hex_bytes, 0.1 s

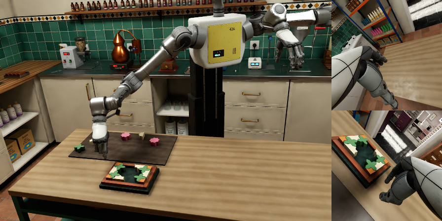R -332 713 1165, 0 100 0, 5 0 -100, 15, tips 15 28 135, 16 74 135, 7 46 80, -11 44 71. L 513 369 1278, 0 100 0, -34 0 94, 104, tips 9 10 133, 25 -112 135, 6 -113 135, -11 -113 131. Base. Camera 1631, -3 40 92, 100 7 0

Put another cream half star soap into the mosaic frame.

7696B07FC8057F773ADA2800800800800800800800800800800800800800800800800800800000800800800800800800800800800800800800800800800
